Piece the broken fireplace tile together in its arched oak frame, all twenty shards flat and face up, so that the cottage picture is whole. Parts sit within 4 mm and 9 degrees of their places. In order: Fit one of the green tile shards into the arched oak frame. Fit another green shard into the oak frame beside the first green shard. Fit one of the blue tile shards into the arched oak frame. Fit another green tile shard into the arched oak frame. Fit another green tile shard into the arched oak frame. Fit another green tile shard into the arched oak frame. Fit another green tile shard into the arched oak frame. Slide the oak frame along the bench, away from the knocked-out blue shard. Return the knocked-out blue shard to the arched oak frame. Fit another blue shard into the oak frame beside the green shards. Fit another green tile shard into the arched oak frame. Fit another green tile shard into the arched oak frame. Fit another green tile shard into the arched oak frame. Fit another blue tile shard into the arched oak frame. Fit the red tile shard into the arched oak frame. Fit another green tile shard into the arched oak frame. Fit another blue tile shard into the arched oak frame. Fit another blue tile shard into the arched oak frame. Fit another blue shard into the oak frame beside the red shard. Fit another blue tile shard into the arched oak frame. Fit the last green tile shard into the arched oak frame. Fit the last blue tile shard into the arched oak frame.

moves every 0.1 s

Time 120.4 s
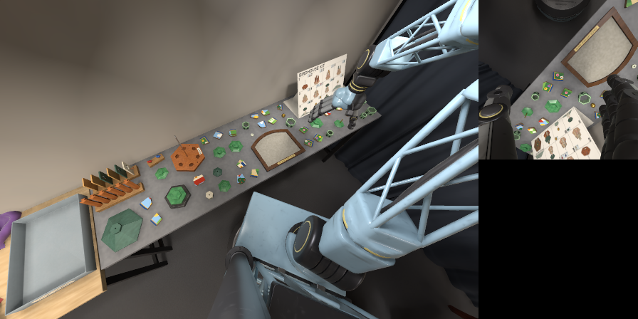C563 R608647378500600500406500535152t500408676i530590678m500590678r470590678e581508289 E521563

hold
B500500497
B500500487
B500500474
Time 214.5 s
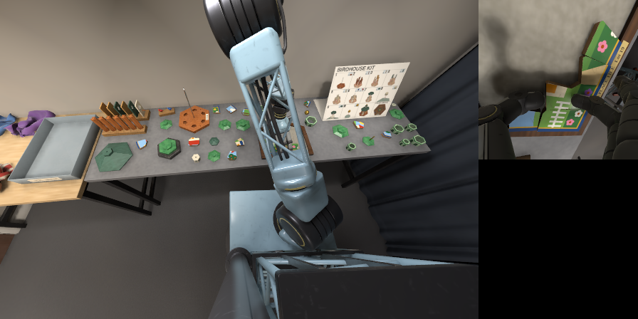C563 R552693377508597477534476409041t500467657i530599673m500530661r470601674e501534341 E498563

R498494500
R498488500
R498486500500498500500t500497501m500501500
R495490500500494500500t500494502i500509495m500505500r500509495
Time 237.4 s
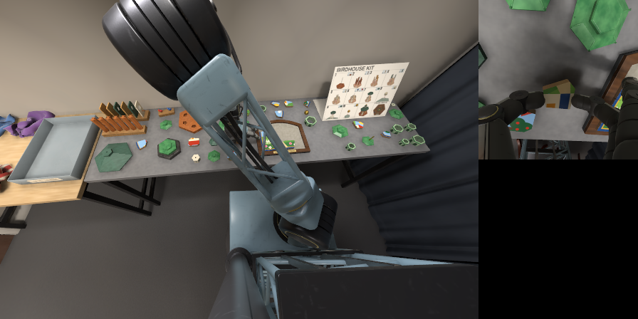C563 R499691379515599506593484533040t500467658i530610669m500531660r470604672e478528309 E498563

R500497500i500498501r500496502
R500494500
R500490500i500496502
R501488500500499500500i500496502
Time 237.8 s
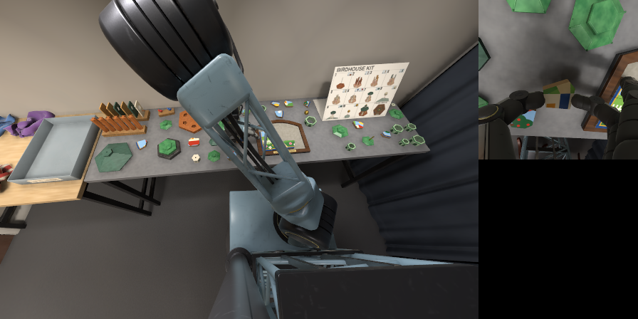C563 R499688379515599506593484533040t500467658i530606671m500531660r470600674e479527307 E498563

R503486500499495500500i500496502
R506485500499489500500i500495502
R515484501500476500500
R524486501500464500500
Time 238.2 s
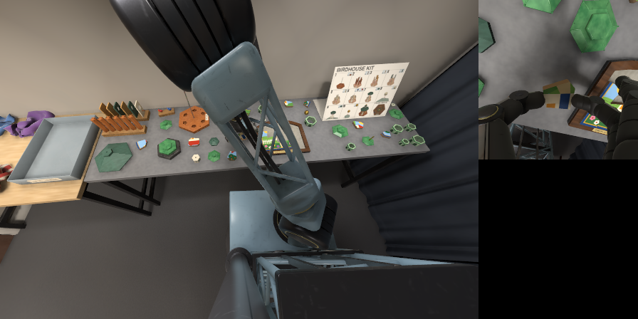C563 R503682379514599509582484555040t500467658i530601673m500531660r470600674e486522305 E498563

R527488502500462500500
R526491502500466500500
R524493501500469500500
R523494502500471500500
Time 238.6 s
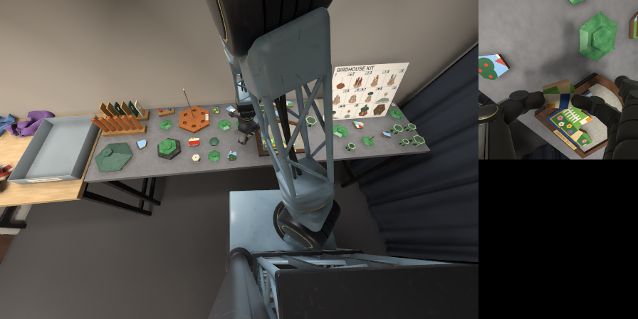C563 R513679380508599515546483587040t500468658i530601673m500531660r470600674e504513308 E498563

R522495502500473500500e531491505
R520496502500474500500e524493504
R520497501500475500500e523494504
R521498502500475500500e524495505
